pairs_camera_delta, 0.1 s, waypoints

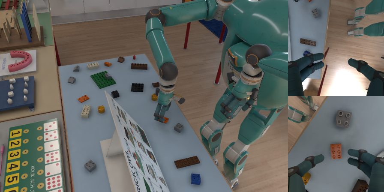R 88 83 1086, -3 75 66, -44 58 -68, 54, tips 0 -36 134, 12 35 135, -12 35 135. L 331 59 869, -3 76 65, 90 -27 35, 56, tips 0 37 134, 12 -36 136, -12 -36 136. Base. Camera 804, 3 -76 -65

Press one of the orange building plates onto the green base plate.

R: position x=+0 y=+4 z=+4 grip=-8 thumb thumb_x=+0 thumb_y=+6 thumb_z=-5 index index_x=+0 index_y=-4 index_z=-4 middle middle_x=+0 middle_y=-4 middle_z=-4 | L: position x=+0 y=+0 z=+0 rotation rx=+0.0 ry=-0.5 rz=-0.7 grip=+1 thumb thumb_x=+0 thumb_y=+0 thumb_z=+0 index index_x=+0 index_y=+0 index_z=+0 middle middle_x=+0 middle_y=+0 middle_z=+0
